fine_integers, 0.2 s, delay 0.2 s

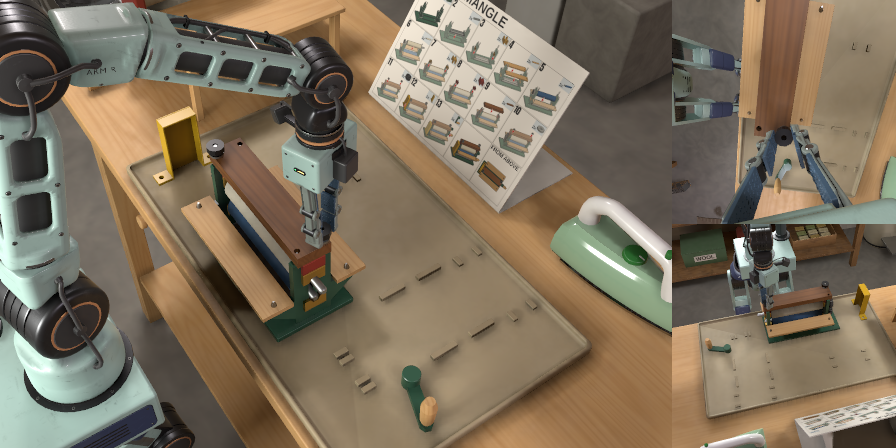R 412 -40 225, 0 0 -100, 92 39 0, 27. Base. Camera -9 -695 1112, 37 55 -75, 83 -56 0
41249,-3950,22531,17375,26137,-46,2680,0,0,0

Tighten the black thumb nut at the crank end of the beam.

41293,-3871,22527,26998,15979,-9,2100,-6,15,2
